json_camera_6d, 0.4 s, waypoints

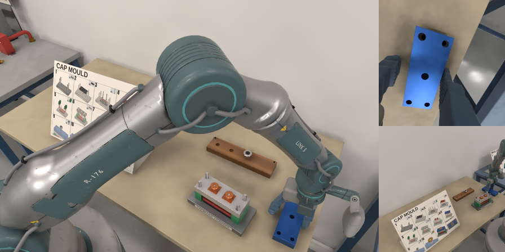R 317 267 764, 14 75 64, 85 24 -47, 76. Base. Camera 758, -6 -72 -69
{"arm": {"position": [0.317, 0.267, 0.764], "rotation": [0.505, -0.615, 0.605, 0.851, 0.238, -0.468], "gripper": 0.076}, "base": [0.000, 0.000, 0.000]}

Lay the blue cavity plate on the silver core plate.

{"arm": {"position": [0.317, 0.267, 0.764], "rotation": [0.505, -0.614, 0.607, 0.852, 0.240, -0.466], "gripper": 0.026}, "base": [0.000, 0.000, 0.000]}
